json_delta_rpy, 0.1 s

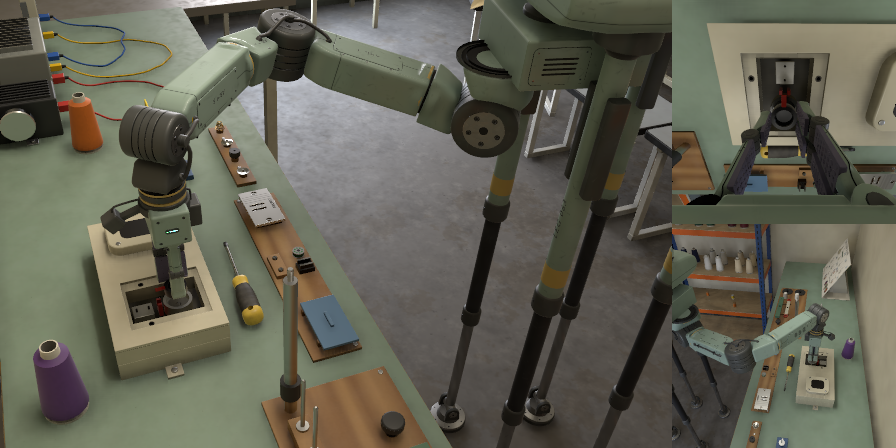R 753 194 896, 0 0 -100, 23 -97 0, 31. Base. Camera 668 1017 1626, -15 -78 -61, -99 16 4

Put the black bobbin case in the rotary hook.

{"arm": {"position": {"x": 0.1, "y": 0.2, "z": -3.9}, "rotation": {"roll": 0.0, "pitch": 0.0, "yaw": 0.5}, "grip": 0.20}}
